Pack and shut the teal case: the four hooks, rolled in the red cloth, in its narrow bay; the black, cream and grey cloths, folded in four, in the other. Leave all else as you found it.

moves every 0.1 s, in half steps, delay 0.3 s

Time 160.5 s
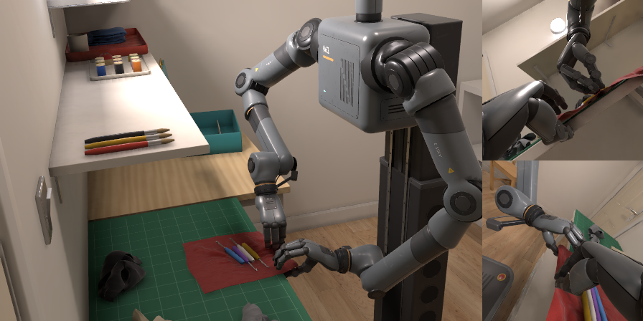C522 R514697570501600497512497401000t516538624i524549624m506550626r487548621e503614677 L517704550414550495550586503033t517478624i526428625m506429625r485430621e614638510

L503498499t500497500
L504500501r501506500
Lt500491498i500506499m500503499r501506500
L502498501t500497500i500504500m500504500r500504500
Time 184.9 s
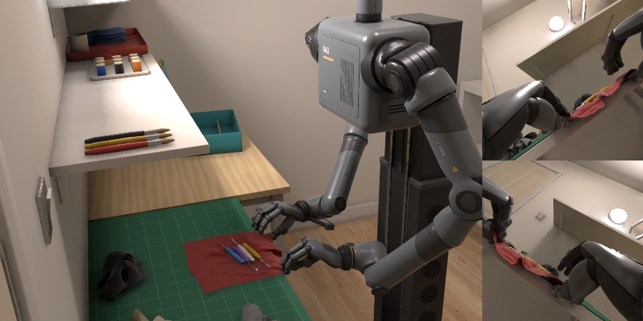C522 R504699592425547454460412475030t517523624i526570625m506570624r485570621e589635668 L519703550415553495553585503000t514461624i524451624m506452625r487452621e616637509

R502502501t500504499i500497500m500499500r500497500
R503504502t499500500m500499500
R504502501501502498500t500503500i500495500m500495500r500496500
R504502501m500495500
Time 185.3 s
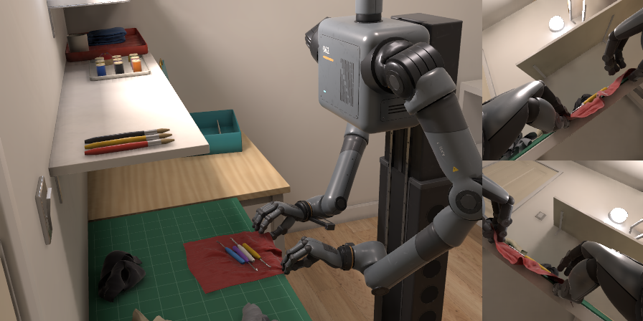C522 R504699592425547455459412475024t517528623i525567625m506569624r486566621e590635668 L519703550415553495553585503000t514461624i524451624m506452625r487452621e616637509

R502502501501502498500i500495500m500495500r500496500
R502504501t500503500i500496500m500495500
R503504502501502498500t500503500i500496500m500495500r500496500
Rt500503500m500495500
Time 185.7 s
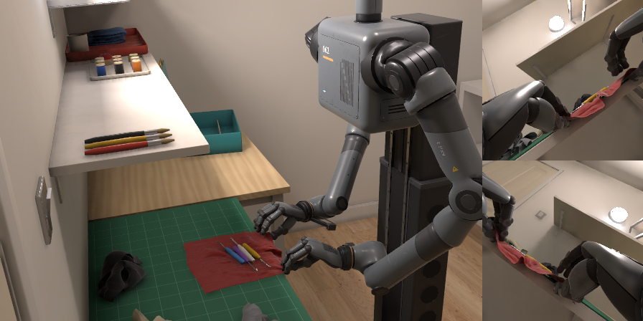C522 R505700592425548456459412475017t517530623i525563625m506564624r486562621e590634668 L519703550415553495553585503000t514461624i524451624m506452625r487452621e616637509

R503502499t500503500i500495500m500495500r500495500
R503502499t500503500i500495500m500495500r501494500
R502502501499502497500t500503500i499495500m500495500r501494500
Rt500504500i499494500m500495500r501494500
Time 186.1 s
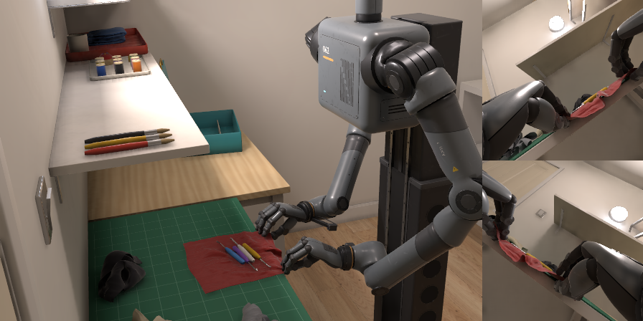C522 R506701593424549457457413475008t517534623i525558625m506559625r486558621e591634667 L519703550415553495553585503000t514461624i524451624m506452625r487452621e616637509

R500500500500500500500i499494499m500495500r500494500
Rt500504500m500495500
Rt500505500
Ri500496499
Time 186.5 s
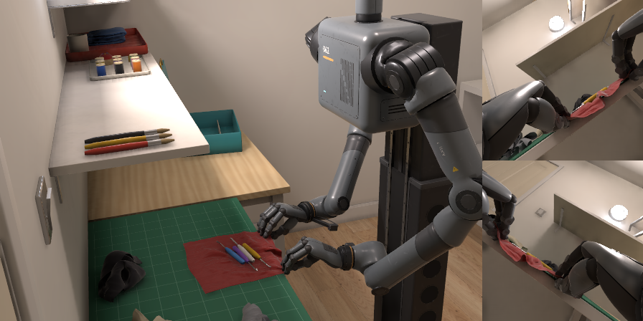C522 R506701593425550457456413476000t517537623i524553625m506553625r487551621e592634667 L519703550415553495553585503000t514461624i524451624m506452625r487452621e616637509

Rt500504499i500497499
Rt501512496i499492497m500495497
Rt502520492i499488495m500493496
Rt503524491i499487495m500492496
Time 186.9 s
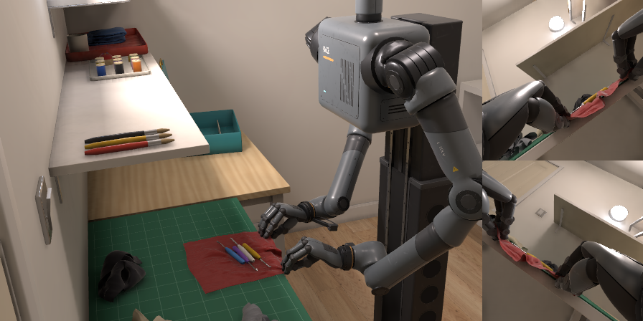C522 R506701593425550457456413476000t517538624i524551625m506550626r487547621e592634667 L519703550415553495553585503000t514461624i524451624m506452625r487452621e616637509

hold
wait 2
Re504500493
Re519498475
Re532496456
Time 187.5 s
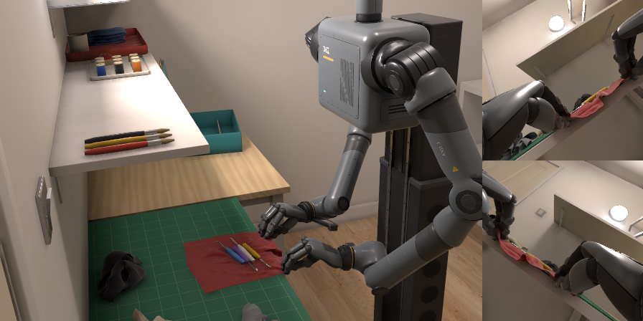C522 R506701593425550457456413476000t516538624i524549625m506549625r487547621e592634667 L519703550415553495553585503000t514461624i524451624m506452625r487452621e616637509

Re532496449
Re527494448
R498498499e524494446
Rt503522491e520494453 L500500500501500498500
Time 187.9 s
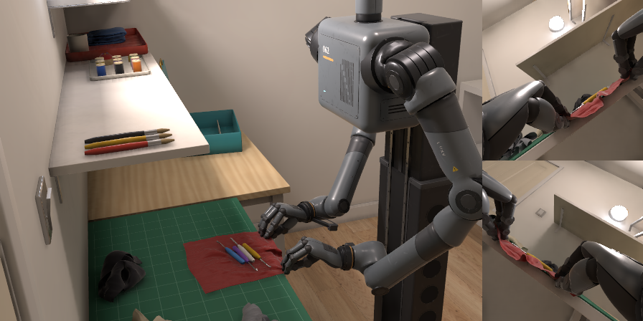C522 R506701593425550457457413475000t516539624i524549625m506549625r487547621e595634662 L519703550415553495553585502000t514461624i524451624m506452625r487452621e616637509

R499498502502500497500 L498498499502500497500
R497494501504498493500 L499496497501500496500
R497492501505496489500 L498492496500500493500
R494490501507494486500 L497492498499500490500
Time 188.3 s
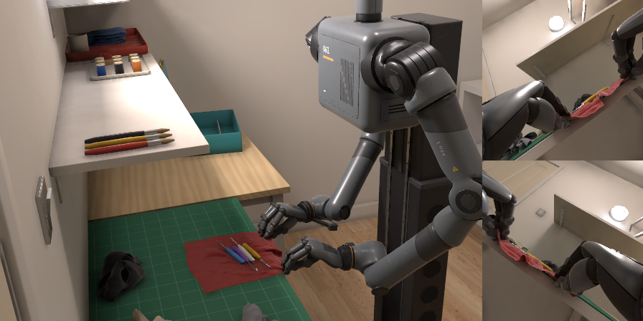C522 R506701593425550457456414475000t516539624i524549625m506549625r487547621e601632651 L519703550415553495553585503000t514461624i524451624m506452625r487452621e617637509

R494488501510492485500 L495492497499500487500
R494486501510492485500 L496490495500500486500
R493486500508494484500 L496490495502500487500
R493488500508494484500 L495490497503500485500
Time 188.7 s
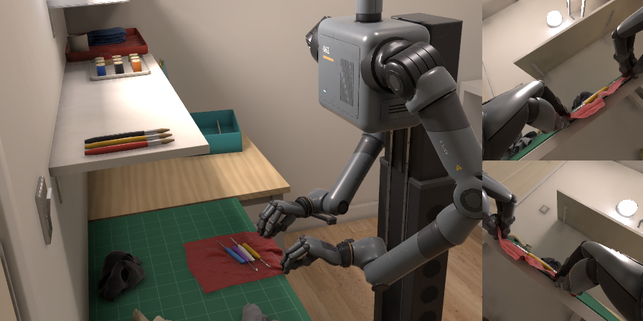C522 R505700593430558458451419470000t516539624i524549625m506549625r487547621e604630652 L518702550419558495558582503000t514461624i524451625m506452625r487452621e618635508

R491488499510494485500 L492488494501500484500
R491486499512496486500 L492488494499500483500
R491486499510498485500 L492488497501500481500e525490509
R491486499510498485500 L491486496502500479500
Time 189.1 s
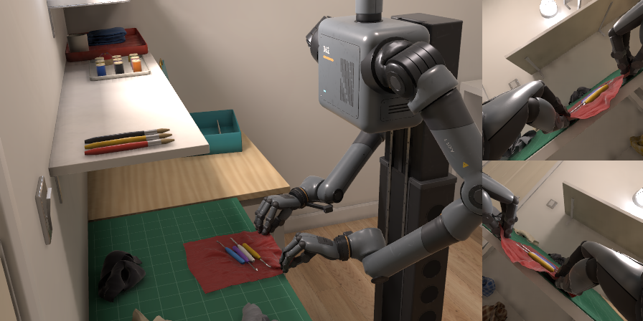C522 R504697593441569459443428461000t516539624i524549625m506549626r487547621e606627656 L517700549426567496567575504000t514461624i524451625m506452625r487452621e622633506

R489486498512496486500 L489486495502500479500
R489486498510496485500 L488488497500500478500
R488486499509498487500 L488490497500500478500
R488488499512498486500 L489488495502498479500
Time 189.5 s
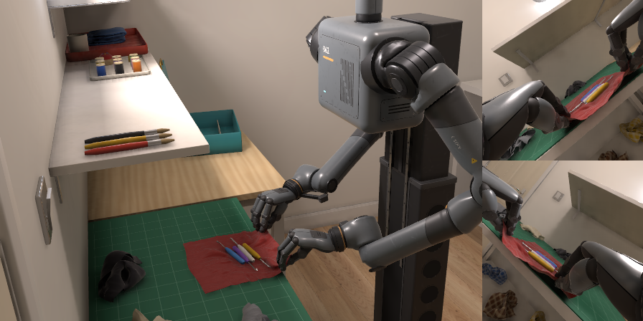C522 R502695593450578464436438454000t516539624i524549625m506549626r487547621e607626658 L516698548436577497577564504000t514461624i524451625m506452625r487452621e627630507

R489490498510500485500 L489490495501498481500
R489490498510504485500 L489490495499500483500
R489490498510506485500 L490490493499500483500e511504580
R491492496509506487500 L490492493499500483500e492508509
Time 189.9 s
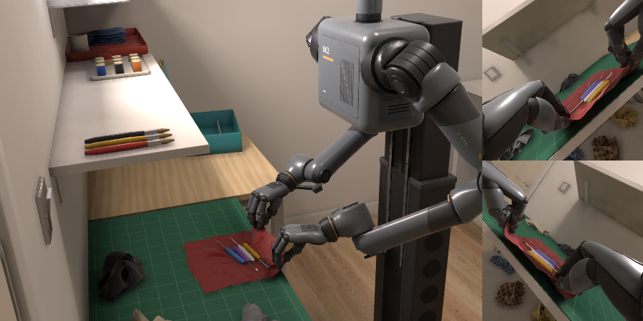C522 R500692592460586470431450448000t516539624i524549625m506549626r487547621e605626660 L514696547450587497586550505000t514461624i524451625m506452625r487452621e632630516

R489492495510504485500 L489494498501500481500
R489492495511506483500e486514488 L491496496500500478500
R489492495511506483500e482516495 L491496496500500478500
R489494498512506486500e476520503 L491496499501500481500
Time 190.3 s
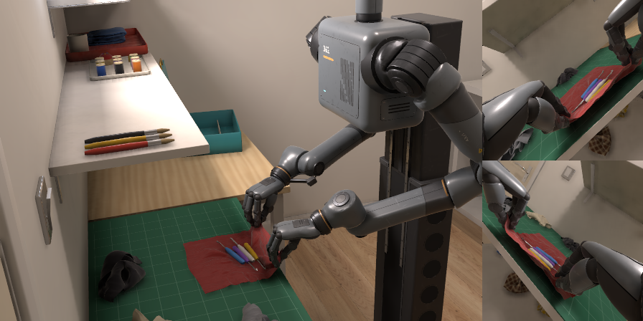C522 R498690593469592477424461448000t516539624i524549625m506549626r487547621e605628656 L512694546461592498592539506000t514461624i524451624m506452625r487452621e635632529

R490494501511504488500e474520507 L493496500501500484500
R490494501509504487500e473518504 L494496498500500486500
R492494497507504490500e475514505 L495496497500500486500
R494496498506504492500e478512507 L495498497501500488500
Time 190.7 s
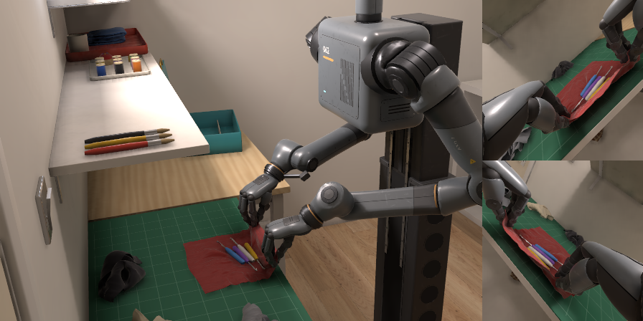C522 R496689592480597486418475448000t516539624i524549625m506549626r487547621e601632655 L510693545476597499597524506000t514461624i524451624m506452625r487452621e627634516

hold
R500500500501500498500
L500498500
hold
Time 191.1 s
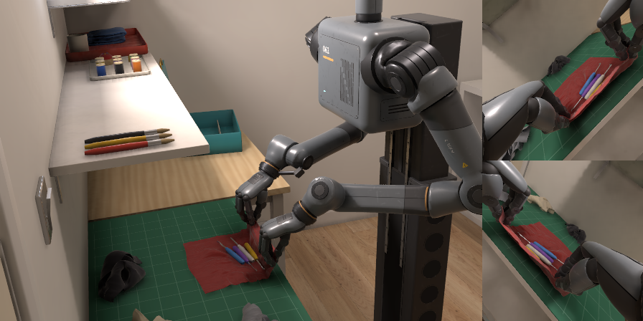C522 R495688592487599492415485450000t516539624i524549625m506549626r487547621e595635656 L509693545486599499599514506000t514461624i524451624m506452625r487452621e622635512

R500500500
hold
hold
hold
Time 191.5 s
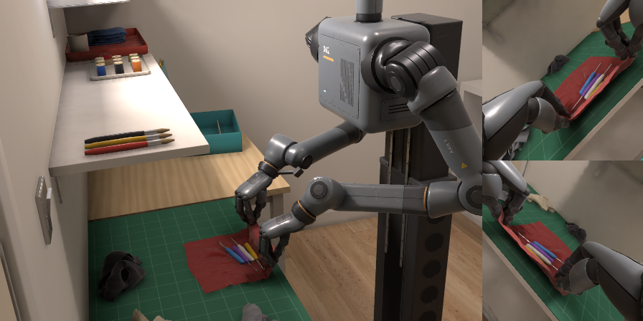C522 R495688592488599492415486450000t516539624i524549625m506549626r487547621e595635656 L509692545486599499599514506000t514461624i524451624m506452625r487452621e621636512

hold
hold
hold
hold
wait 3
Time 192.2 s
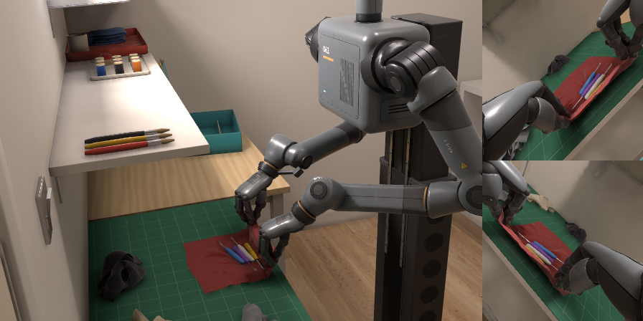C522 R495688592488599492415486450000t516539624i524549625m506549626r487547621e595635656 L509692545486599499599514506000t514462624i524451624m506452625r487452621e621636512

hold
hold
hold
hold
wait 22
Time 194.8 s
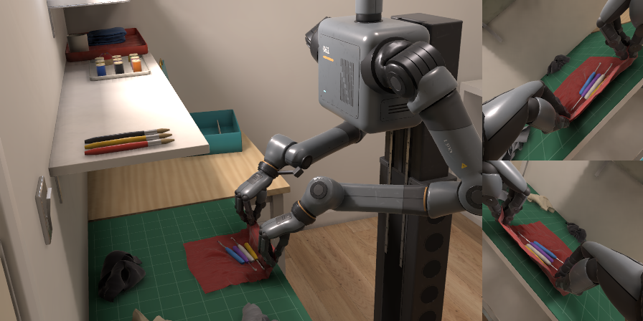C522 R495688592488599492415486450000t516539624i524549625m506549626r487547621e595635656 L509692545486599499599514506000t514461624i524451624m506452625r487452621e621636512

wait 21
R494500498503500495500e485508504 L494500498501500496500
R487502498506502492500e466518508 L488500497501500491500
R481502497508502488500e451524513 L483502496500500486500
R476502496508502484500e438528514 L479502496501500481500
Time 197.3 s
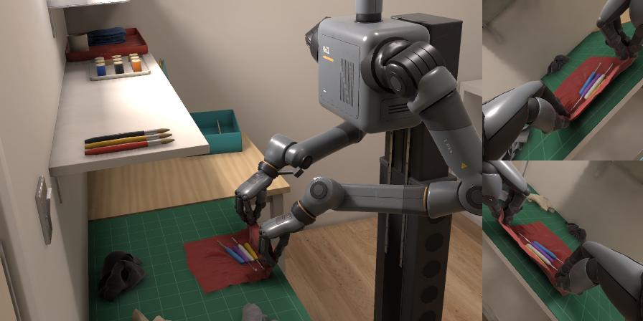C522 R495688592489599493414486450000t516539624i524549625m506549626r487547621e595635656 L509693545486599499599514506000t514461624i524451624m506452625r487452621e621636512

R473500494509504482500e427528512 L477500494502500479500
R471500493511504483500e422526505 L476502493502500479500
R472502496512502482500e422522501 L476502493500500478500
R472502496511502481500e431520488 L476502493500500478500
